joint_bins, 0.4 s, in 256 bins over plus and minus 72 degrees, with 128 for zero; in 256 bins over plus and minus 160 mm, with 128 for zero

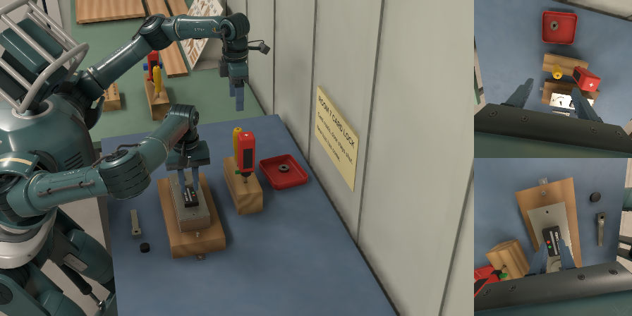R joints 114 18 -102 100 -68 82 -28, 405 -17 976, 0 0 -100, -96 -29 0, 22. L joints 123 28 -102 68 -64 105 -125, 522 186 1123, 0 0 -100, 25 -97 0, 74. Torso joints 323. Base. Camera 622 -1318 1932, -6 83 -55, 100 5 -2

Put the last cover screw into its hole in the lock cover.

125 148 122 134 121 127 114 52 125 104 127 106 131 127 130 172 128 128 128 128
